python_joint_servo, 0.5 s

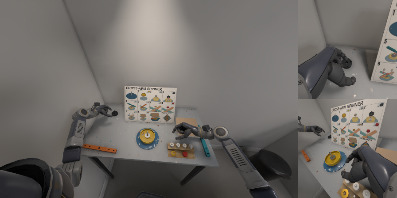R joints 65 41 -81 85 95 -61 -6, 465 -99 135, -33 71 -63, 91 42 0, 16, tips 15 25 124, 16 69 125, 7 43 74, -10 40 66, -22 39 60. L joints 56 37 -34 62 56 -55 4, 602 411 95, 30 -56 -77, -88 -47 0, 39, tips 15 -9 124, 15 -84 125, 6 -43 74, -10 -41 66, -21 -39 60. Torso joints 660. Base. Camera 117 14 710, 75 12 -65, 16 -99 0
right.servo_j([1.126, 0.711, -1.419, 1.475, 1.651, -1.069, -0.099])
right.gripper.move(0.016)
right.move_thumb(0.015, 0.025, 0.124)
right.move_index(0.016, 0.069, 0.125)
right.move_middle(0.007, 0.043, 0.074)
right.move_ring(-0.010, 0.040, 0.066)
right.move_little(-0.022, 0.039, 0.060)
left.servo_j([0.983, 0.644, -0.594, 1.079, 0.986, -0.957, 0.075])
left.gripper.move(0.039)
left.move_thumb(0.015, -0.009, 0.124)
left.move_index(0.015, -0.084, 0.125)
left.move_middle(0.006, -0.043, 0.074)
left.move_ring(-0.010, -0.041, 0.066)
left.move_little(-0.021, -0.039, 0.060)
torso.move(0.660)
base.move(0.000, 0.000, 0.000)

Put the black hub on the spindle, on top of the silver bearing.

right.servo_j([1.166, 0.712, -1.385, 1.442, 1.719, -1.148, -0.147])
right.move_little(-0.021, 0.039, 0.059)
left.servo_j([0.844, 0.777, -0.574, 0.803, 0.917, -0.769, 0.137])
left.move_middle(0.007, -0.043, 0.074)
left.move_ring(-0.010, -0.040, 0.065)
